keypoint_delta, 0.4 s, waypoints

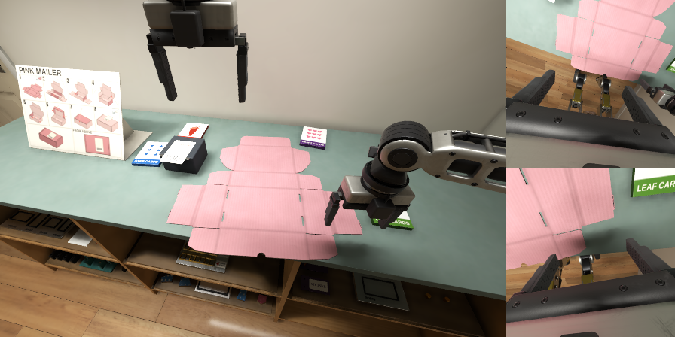R 229 396 248, 0 100 0, 100 0 -6, 110. L -79 143 337, 0 100 0, 100 0 -6, 110. Base. Head 3 43. Camera 1299, 0 69 73, 100 0 0

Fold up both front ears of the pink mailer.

R500500500557500497443500504 L483545488443500504557500497 B500500500
